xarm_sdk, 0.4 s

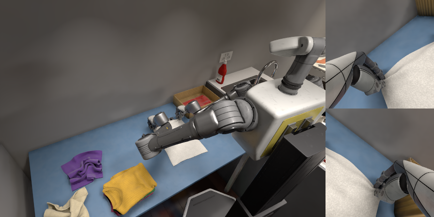R 646 74 27, 3 1 -100, 99 14 3, 0, tips 18 46 133, 26 61 136, 7 60 135, -11 56 132. L 620 297 27, 3 0 -100, -99 -10 -4, 0, tips 18 -47 133, 24 -63 135, 6 -62 134, -11 -58 132. Base. Camera -290 688 1081, 68 -33 -66, -40 -92 5
right.set_servo_cartesian([645.9, 73.9, 26.9, 178.3, -0.3, 98.0])
right.set_gripper_position(0)
right.move_thumb(17.9, 46.0, 133.1)
right.move_index(26.0, 61.4, 135.7)
right.move_middle(6.5, 60.4, 135.0)
right.move_ring(-11.0, 55.6, 131.5)
left.set_servo_cartesian([620.3, 296.8, 27.2, -178.0, 0.0, -84.0])
left.set_gripper_position(0)
left.move_thumb(18.1, -46.9, 132.6)
left.move_index(24.5, -63.0, 135.2)
left.move_middle(5.8, -62.2, 134.5)
left.move_ring(-11.0, -57.8, 131.6)
base.move(0.0, 0.0, 0.0)

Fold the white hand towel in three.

right.set_servo_cartesian([645.1, 73.0, 28.8, 178.4, -0.3, 98.0])
right.move_thumb(19.9, 67.4, 123.6)
right.move_index(22.4, 45.9, 129.6)
right.move_middle(5.9, 54.2, 132.2)
right.move_ring(-11.0, 54.6, 131.5)
left.set_servo_cartesian([619.7, 297.2, 30.0, -178.0, 0.0, -84.0])
left.move_thumb(20.1, -65.5, 124.3)
left.move_index(22.5, -48.9, 129.9)
left.move_middle(5.7, -55.8, 131.6)
